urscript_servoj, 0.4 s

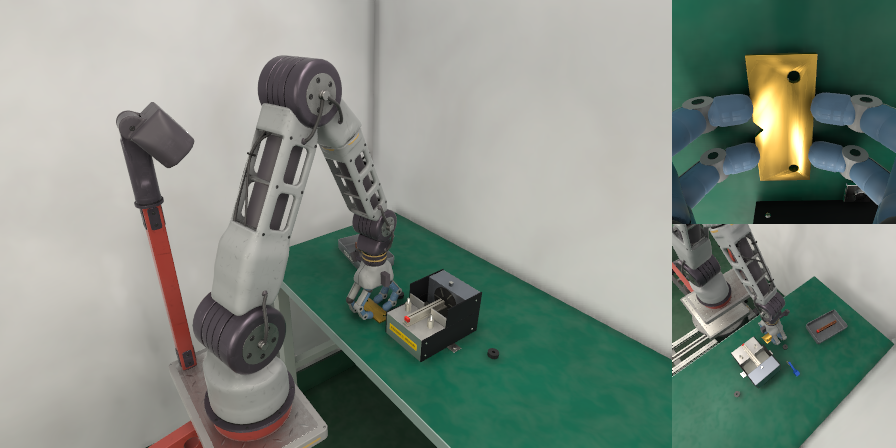R joints -13 20 135 -1 26 13, 682 81 0, 0 -1 -100, 100 0 0, 34, tips 19 -26 130, 18 24 130, -18 24 130, -18 -25 130. Torso joints 305. Base. Camera 119 -625 715, 48 74 -46, 83 -56 -3
servoj([-0.2196, 0.3420, 2.3481, -0.0108, 0.4550, 0.2301])
rq_move(186)
set_thumb([0.019, -0.026, 0.130])
set_index([0.018, 0.024, 0.130])
set_middle([-0.018, 0.024, 0.130])
set_ring([-0.018, -0.025, 0.130])
set_torso([0.305])
set_base([0.000, 0.000, 0.0000])

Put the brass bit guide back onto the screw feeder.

servoj([-0.2184, 0.3028, 2.3410, -0.0091, 0.5018, 0.2263])
rq_move(216)
set_thumb([0.019, -0.025, 0.130])
set_index([0.018, 0.021, 0.129])
set_middle([-0.018, 0.020, 0.129])
set_ring([-0.018, -0.021, 0.129])
set_base([0.000, 0.000, 0.0003])
